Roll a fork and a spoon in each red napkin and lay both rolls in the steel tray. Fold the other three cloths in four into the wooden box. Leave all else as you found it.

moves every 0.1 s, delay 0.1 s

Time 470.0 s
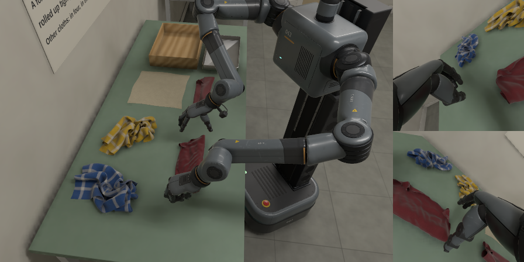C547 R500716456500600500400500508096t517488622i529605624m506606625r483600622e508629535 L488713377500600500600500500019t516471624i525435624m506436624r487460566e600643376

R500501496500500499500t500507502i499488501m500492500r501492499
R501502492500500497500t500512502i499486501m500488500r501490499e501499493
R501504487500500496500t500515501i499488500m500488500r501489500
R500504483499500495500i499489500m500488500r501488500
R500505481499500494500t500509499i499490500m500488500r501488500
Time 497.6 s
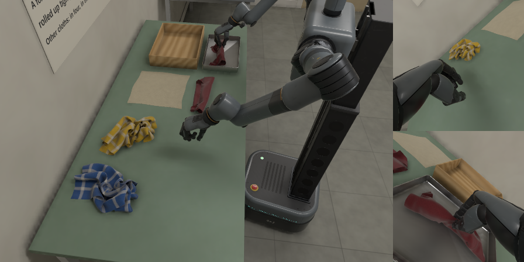C547 R535727632500600495400500502000t516534625i524549624m506550626r487548621e629624634 L498710439500600500598500483019t516471624i525435624m506436624r487460566e581606395

R489503501502500500500
R490504501
R490504502501500501500
R491506501502500500500
R492507501502500500500
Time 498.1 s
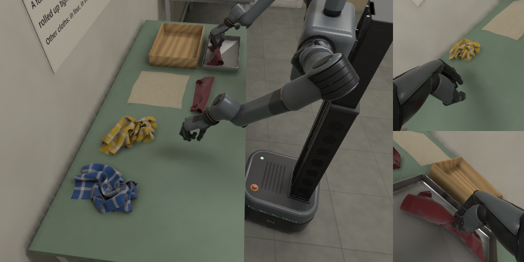C547 R529729633500600497400500502000t516534625i524549624m506550626r487548621e624627635 L498710439500600500598500483019t516471624i525435624m506436624r487460566e581606395

R491506501
R491506501501500500500
R493505501502500500500t502517495i499494498m500495497
R495504501t502514497i500496499m500496498
hold
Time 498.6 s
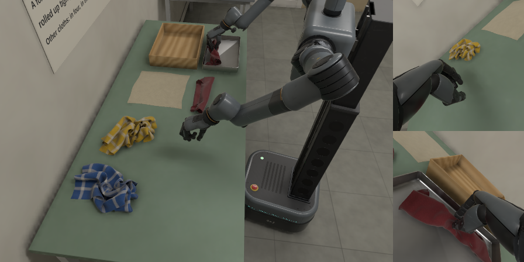C547 R525733634500600500400500502000t516534625i524550625m506549626r487548621e620631635 L498710439500600500598500483019t516471624i525435624m506436624r487460566e581606395

hold
Ri500494498
hold
hold
hold
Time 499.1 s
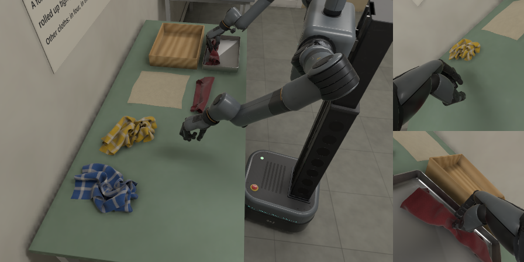C547 R524733634500600500400500502000t516534625i524550625m506550626r487548621e620631635 L498710439500600500598500483019t516471624i525435624m506436624r487460566e581606395

R500501500
hold
R500501500
hold
hold
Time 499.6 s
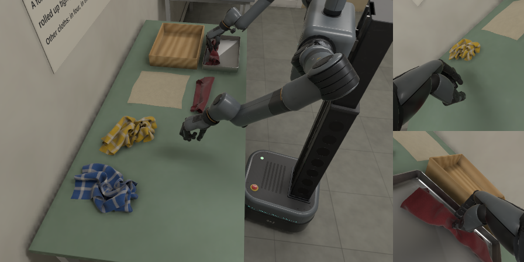C547 R524733634500600500400500502000t516534625i524550625m506550626r487548621e620631635 L498710439500600500598500483019t516471624i525435624m506436624r487460566e581606395

hold
hold
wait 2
R501501500500500502500
R501500500500500505500
R503500500500500507500
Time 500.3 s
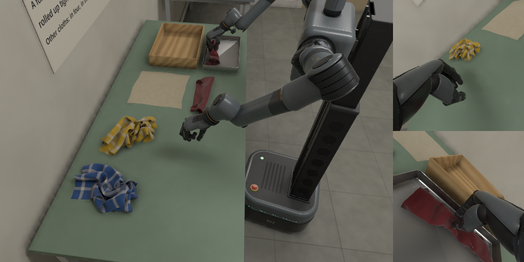C547 R524733633498600500400498502000t516534625i524551625m506550626r487548621e621632635 L498710439500600500598500483019t516471624i525435624m506436624r487460566e581606395

R504500499500501509500
R504499499500501510500t502515495m500495497
R504499500500501510500t502516495i499492497
R503499500500500510500t502517495m500494497
R503500499500500510500t502518495i499491497
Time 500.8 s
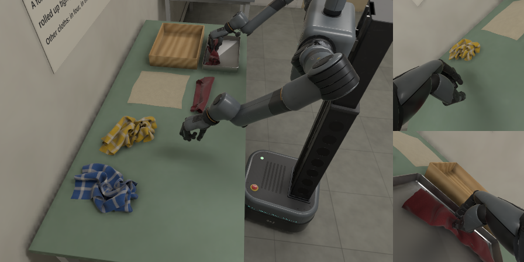C547 R526732633480598501402480502000t516535625i524551625m506550626r487548621e636647635 L498710439500600500598500483019t516471624i525435624m506436624r487460566e581606395

R504500499500501510500t502519494
R505500500500501510500t502520493i499490496
R505500500500501510500t503521493i499490496m500493496
R505501500500501510500t503522493i499490496
R505502500500501510500
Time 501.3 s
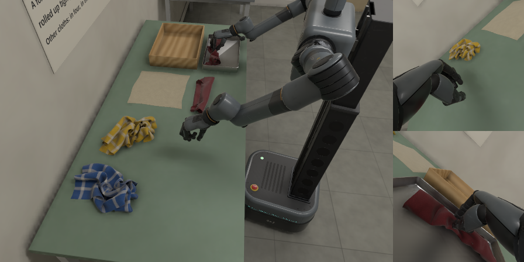C547 R527732632463593501407463503000t516534625i524550625m506550626r487548621e649664629 L498710439500600500598500483019t516471624i525435624m506436624r487460566e581606395

R505502500501501510500
R505503500501501509500
R505504500501501509500
R506505499500500510500
R506506499500500510500
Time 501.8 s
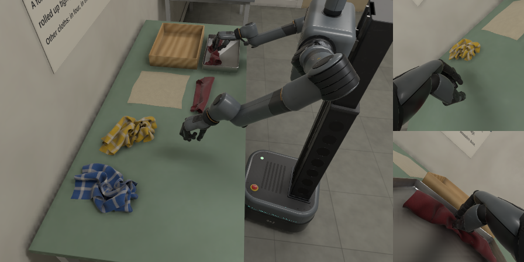C547 R529732632447585502415447504000t516535625i524550625m506551626r487548621e658683615 L498710438500600500598500483019t516471624i525435624m506436624r487460566e581606395

R506507500500500509500
R506508500501500509500
R506510499501501509500
R506511499500501509500m500491496
R505511500500500507500
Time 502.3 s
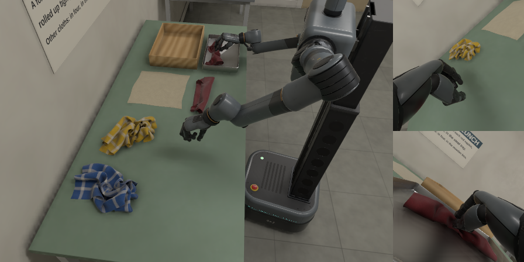C547 R532732631434575504425434503000t515537625i524551625m506552626r487548621e661694603 L498710438500600500598500483019t516471624i525435624m506436624r487460566e581606395

R503511500500500504500
R502511500
R502510500499501500500
R501510501
hold
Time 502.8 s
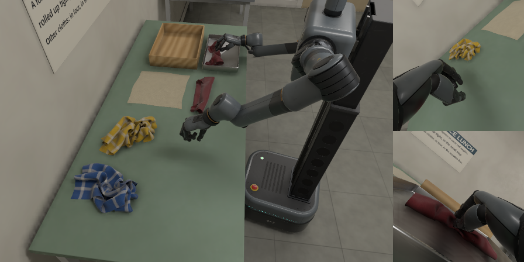C547 R533732631428570504430428503000t515538625i524552625m506553627r487548621e661699595 L498710438500600500598500483019t516471624i525435624m506436624r487460566e581606395

hold
hold
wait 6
R501507501500500497500
R501504501499500494500
R500499501499500492500
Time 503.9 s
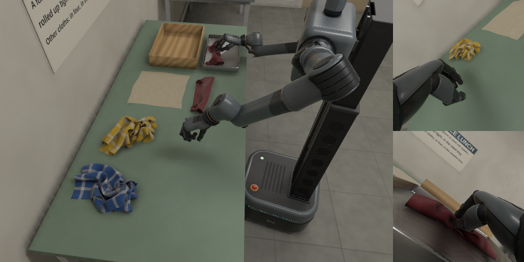C547 R533733631431573504428431504000t515537625i524551625m506552627r487548621e662697598 L498710438500600500599500483019t516471624i525435624m506436624r487460566e581606395

R499492500499499492500 L500500501
R500487500499499491500t503515495i499491497m500492496
R502486500499500491500t503517494i499490496
R503488499499500490500t503519494i499490496m500492496
R503490499499499488500t503521493i499489496m500491496
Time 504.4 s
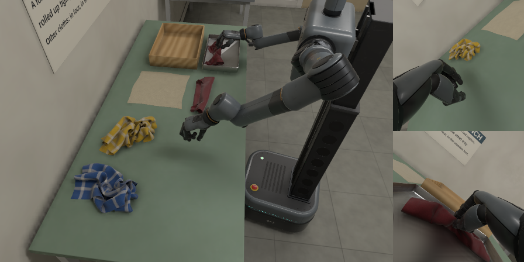C547 R534728631443582502418443505000t515535625i524550625m506551626r487548621e664686610 L498710439500600500598500483019t516471624i525435624m506436624r487460566e581606395

R503490500498499487500
R504490500498499486500
R505490499498498486500
R504491499498498487500
R504492499498499487500
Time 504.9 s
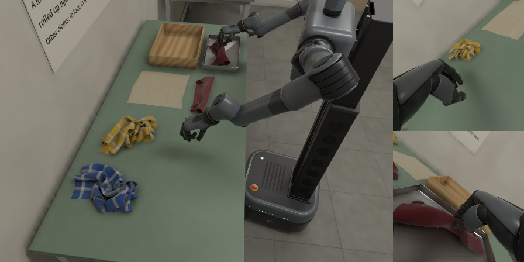C547 R537724631467594498406467504000t515535625i524550625m506551627r487548621e656651630 L498710439500600500599500483019t516471624i525435624m506436624r487460566e581606395

R504492499498499488500
R504492500498499490500
R504494501499499491500
R503495501499500492500
R503495501499500493500
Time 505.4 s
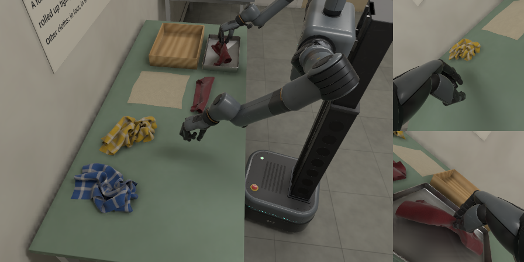C547 R540721631485599495401485504000t515535625i524550625m506551627r487548621e645629634 L498710439500600500599500483019t516471624i525435624m506436624r487460566e581606395

R503495501500500492500e491483499
R504495500499499491500e492486499
R506497498498499489500e491488499
R504497498499499488500e490492500
R504498498499500486500e489494500
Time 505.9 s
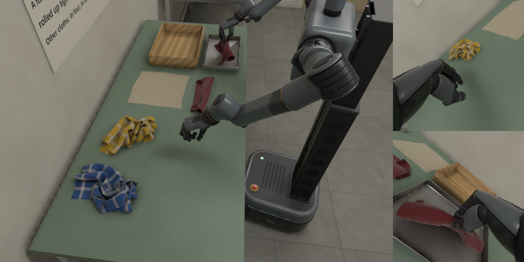C547 R543719632502600493400502503000t515535625i524550625m506551627r487548621e641622633 L498711439500600500598500483019t516471624i525435624m506436624r487460566e581606395

R504498498499500485500e487497501
R503499499499500486500
R504500500500500486500
R503500499500500486500
R504500499499500486500
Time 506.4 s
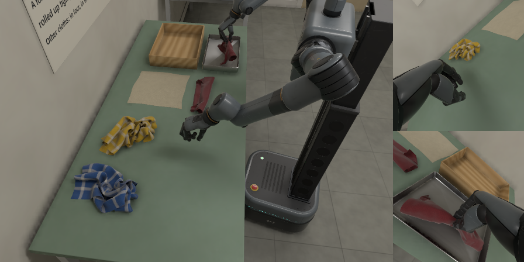C547 R546719631528596491404529504000t515535625i524550625m506551627r487548621e634621634 L498710439500600500598500483019t516471624i525435624m506436624r487460566e581606395

R504500499499500486500
R504500499499500486500
R504501500499500487500
R504501500500500487500
R504500499500500487500
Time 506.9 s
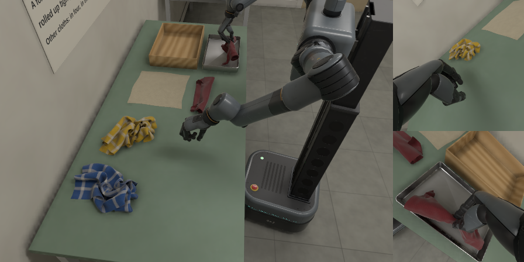C547 R549719631551585490414552503000t515535625i524550625m506550627r487548621e624623634 L498710439500600500598500483019t516471624i525435624m506436624r487460566e581606395

R503500499499500489500
R502500499499500492500
R501500500
hold
hold
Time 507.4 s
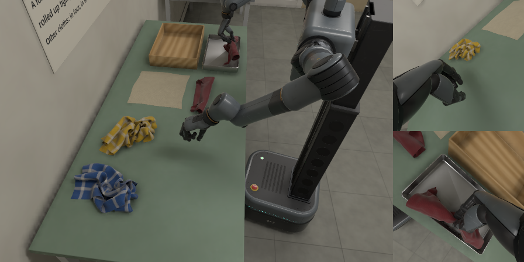C547 R550719631561579489421561502000t515535625i524550625m506550627r487548621e619624634 L498711439500600500598500483019t516471624i525435624m506436624r487460566e581606395

hold
hold
hold
hold
hold
R500497500
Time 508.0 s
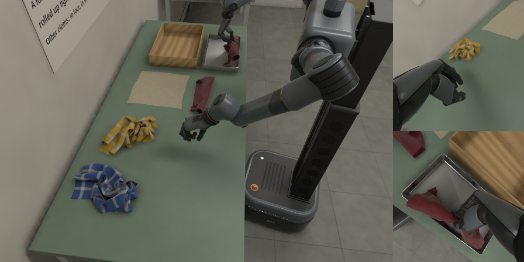C547 R550719631561579489421561502000t515535625i524550625m506550627r487548621e619624634 L498711439500600500598500483019t516471624i525435624m506436624r487460566e581606395

R499494500t504524491i499488495m500491495
R498490500500501500500
R498488500500502500500t504525491
R499487500
R499487500500501499500
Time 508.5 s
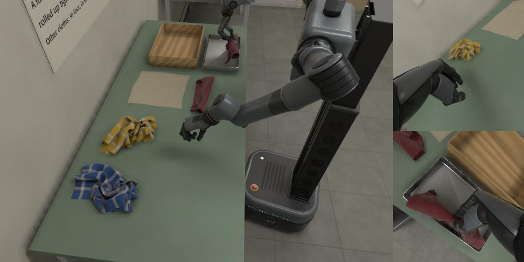C547 R550715630561579488421561504000t515536625i524550625m506551626r487548621e620623634 L498711439500600500598500483019t516471624i525435624m506436624r487460566e581606395

R499489501500501499500
R499492501
R499496500500501500500
hold
hold
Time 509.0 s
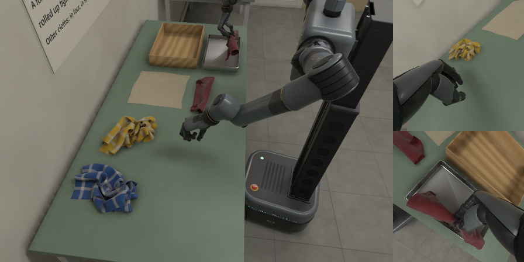C547 R549710631561578487422562505000t515536625i524550625m506551626r487548621e621621633 L498711439500600500598500483019t516471624i525435624m506436624r487460566e581606395

R500499500
hold
hold
hold
hold
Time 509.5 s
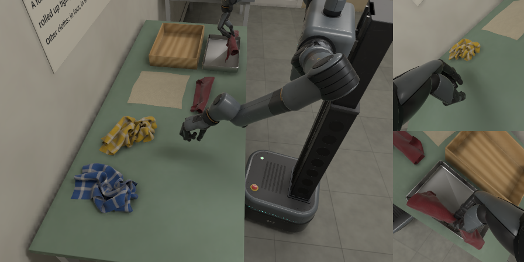C547 R549710631561578487422562505000t515536625i524550625m506551626r487548621e621621633 L498711439500600500598500483019t516471624i525435624m506436624r487460566e581606395

hold
hold
hold
hold
hold
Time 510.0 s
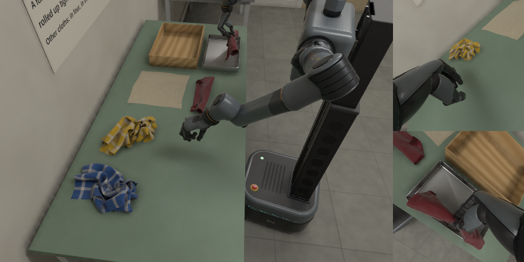C547 R549710631561578487422562505000t515536625i524550625m506551626r487548621e621621633 L498710439500600500598500483019t516471624i525435624m506436624r487460566e581606395

hold
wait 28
R504498499500500501500
R508495499501500502500
R513492499501499503500
R517490498501499503500
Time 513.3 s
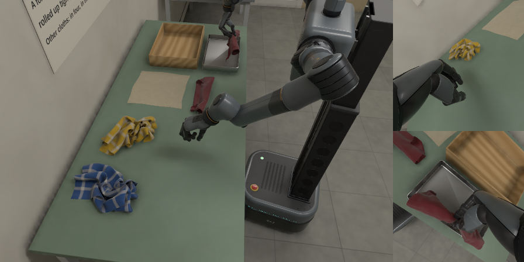C547 R552709630559580488420560505000t515536625i524550625m506551626r487548621e626620634 L498711439500600500598500483019t516471624i525435624m506436624r487460566e581606395

R519489498501500503500
R519491499501500503500
R519495499500499503500
R520499498500500504500
R520501498500500504500
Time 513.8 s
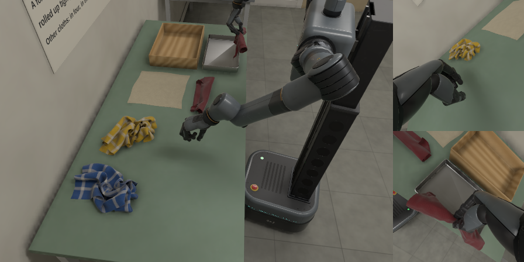C547 R562705629553584489416554506000t515536625i524550625m506551626r487548621e640617632 L498711439500600500598500483019t516471624i525435624m506436624r487460566e581606395

R521503498500500504500
R521504498500500504500
R520505498500500504500
R516508499500500503500
R513512499500500502500
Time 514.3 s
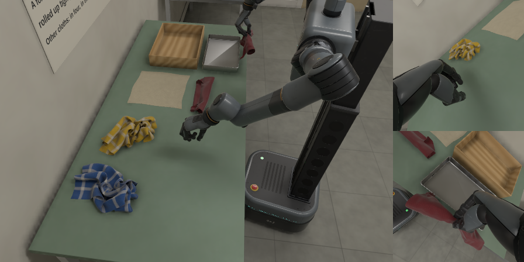C547 R573708629546588490412547506000t515536625i524550625m506551626r487548621e652616629 L498710439500600500598500483019t516471624i525435624m506436624r487460566e581606395

R510516499500500502500
R508518500500500502500
R503516500
R498513500
R490508501500500499500
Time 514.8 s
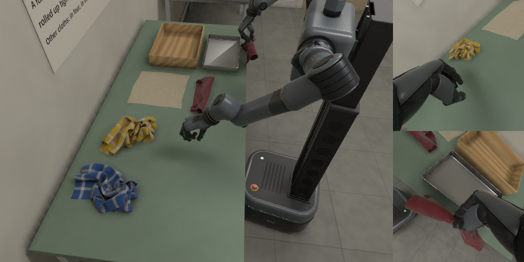C547 R575717628544589490411545506000t515536625i524550625m506551626r487548621e652616629 L498710439500600500598500483019t516471624i525435624m506436624r487460566e581606395

R483504501500500498500
R479503501500500497500
R479503501500500497500
R479502502500500497500e474503506
R479502502501500497500e474503505
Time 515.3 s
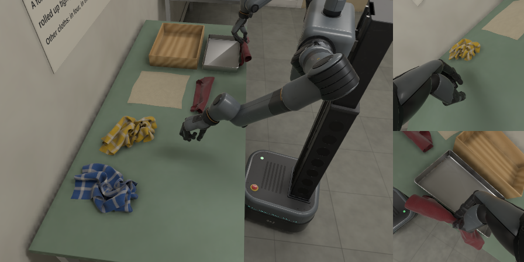C547 R566719629548587489413549505000t515536625i524550625m506551626r487548621e643619632 L498711439500600500598500483019t516471624i525435624m506436624r487460566e581606395

R479502501501500498500e475502503
R480503501500500498500e477503502
R479502502500499498500e477505502
R480503502501499498500
R480503501501500498500
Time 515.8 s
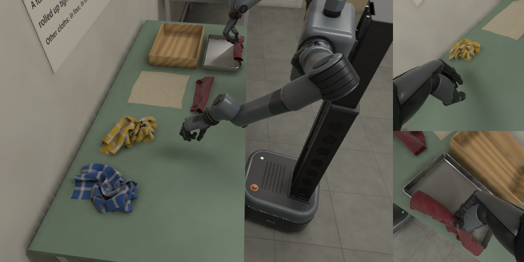C547 R554720630553584490416554505000t515536625i524550625m506551626r487548621e627622634 L498710439500600500598500483019t516471624i525435624m506436624r487460566e581606395

R480502501501500498500
R483501501
R488501501500500499500
hold
R499500500
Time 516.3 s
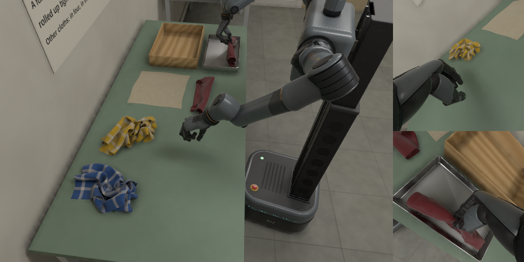C547 R547721631555583491417556506000t515536625i524550625m506551626r487548621e619624634 L498711439500600500599500483019t516471624i525435624m506436624r487460566e581606395

hold
hold
hold
hold
hold
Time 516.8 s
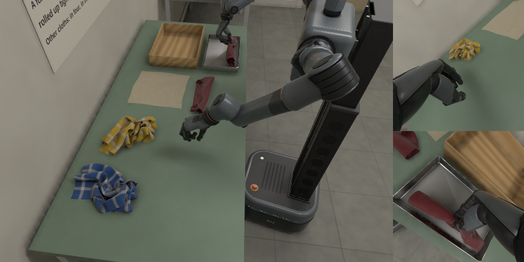C547 R547721631555583491417556506000t515536625i524550625m506551626r487548621e619624634 L498711439500600500598500483019t516471624i525435624m506436624r487460566e581606395

R500499500
hold
hold
hold
hold
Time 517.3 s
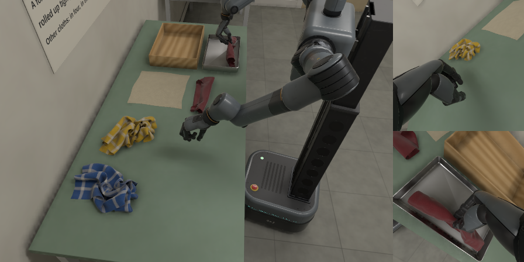C547 R547721631555583491417556506000t515536625i524550625m506551626r487548621e619624634 L498711439500600500598500483019t516471624i525435624m506436624r487460566e581606395

hold
hold
hold
hold
hold
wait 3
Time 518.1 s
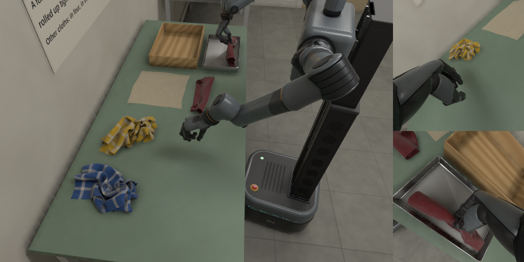C547 R547721631555583491417556506000t515536625i524550625m506551626r487548621e619624634 L498710439500600500598500483019t516471624i525435624m506436624r487460566e581606395

hold
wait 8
R497501500
R494502501500500501500
R491503501501500502500
R489503501501500503500
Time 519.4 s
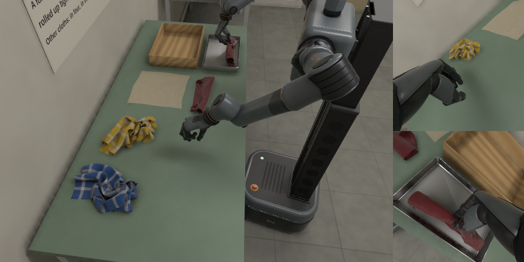C547 R544722631554584491416554506000t515536625i524550625m506551626r487548621e617625633 L498711439500600500598500483019t516471624i525435624m506436624r487460566e581606395

R487504501501500503500
R487504501501500504500
R487504501501500504500
R487504501501500503500
R487505501501500504500
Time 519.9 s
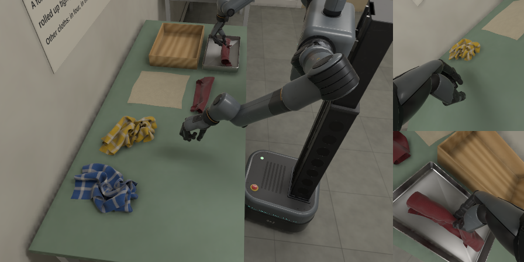C547 R537725632549587493413549507000t515536625i524550625m506551626r487548621e613627633 L498710439500600500598500483019t516471624i525435624m506436624r487460566e581606395

R488505501501501505500
R488505500501501506500
R489505501502500508500
R489505501502500509500e499500500
R489506501502500509500
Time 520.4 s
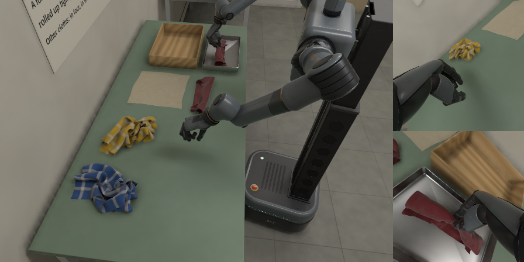C547 R531728632539592494408539509000t515536625i524550625m506551626r487548621e612629633 L498711439500600500598500483019t516471624i525435624m506436624r487460566e581606395

R488506500502500509500
R490506500502500508500
R491504500501500507500
R494504501501500505500t504522493i499489496m500492496
R497502501t503516495i499492497m500493497
